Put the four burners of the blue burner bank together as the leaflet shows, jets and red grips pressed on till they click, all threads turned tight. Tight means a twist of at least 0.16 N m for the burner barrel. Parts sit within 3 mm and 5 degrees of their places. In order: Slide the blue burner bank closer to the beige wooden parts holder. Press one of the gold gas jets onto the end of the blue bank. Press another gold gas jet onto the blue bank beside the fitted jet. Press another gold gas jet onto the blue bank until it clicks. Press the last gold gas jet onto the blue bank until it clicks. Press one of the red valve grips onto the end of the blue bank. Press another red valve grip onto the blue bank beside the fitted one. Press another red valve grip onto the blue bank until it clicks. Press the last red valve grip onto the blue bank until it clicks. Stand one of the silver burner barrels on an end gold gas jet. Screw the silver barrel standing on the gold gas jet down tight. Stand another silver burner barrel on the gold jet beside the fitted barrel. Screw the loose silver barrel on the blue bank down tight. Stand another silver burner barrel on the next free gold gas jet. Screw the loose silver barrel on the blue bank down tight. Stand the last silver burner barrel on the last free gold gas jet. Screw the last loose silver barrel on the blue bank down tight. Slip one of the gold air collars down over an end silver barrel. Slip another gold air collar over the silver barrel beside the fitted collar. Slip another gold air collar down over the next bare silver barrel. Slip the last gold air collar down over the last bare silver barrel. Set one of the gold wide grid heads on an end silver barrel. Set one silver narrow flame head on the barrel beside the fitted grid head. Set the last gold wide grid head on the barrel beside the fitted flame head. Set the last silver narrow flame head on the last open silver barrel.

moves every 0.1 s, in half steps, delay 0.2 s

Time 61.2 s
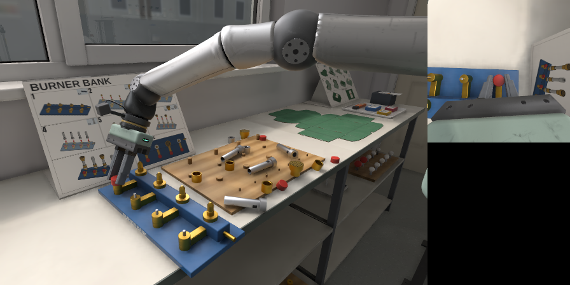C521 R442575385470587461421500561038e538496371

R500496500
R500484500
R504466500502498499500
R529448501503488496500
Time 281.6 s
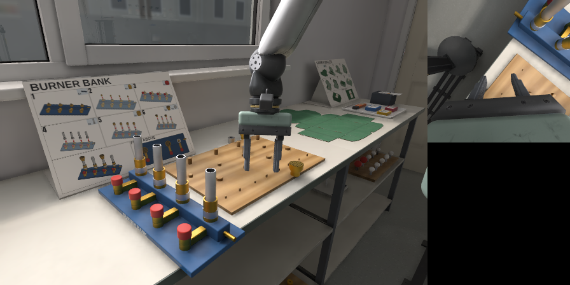C521 R533565386499598483400500500054e572430367

R588510593516462501500
R580516584514466502500
R567522572514470502500
R547524548510478502500
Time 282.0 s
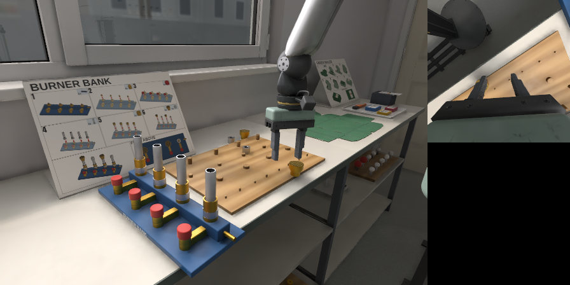C521 R553568406501600495404499472054e578429376

R525522526505490502500
R510518511
hold
hold
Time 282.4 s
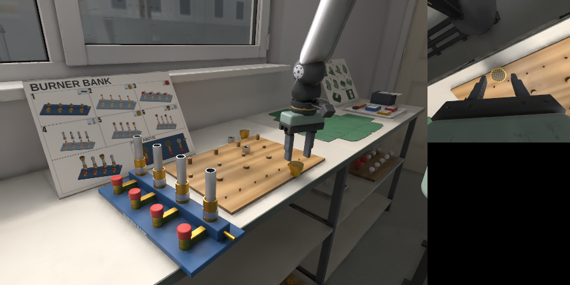C521 R560572413500600500407500462054e580431383

hold
hold
hold
R497510499
R497520499500498500500
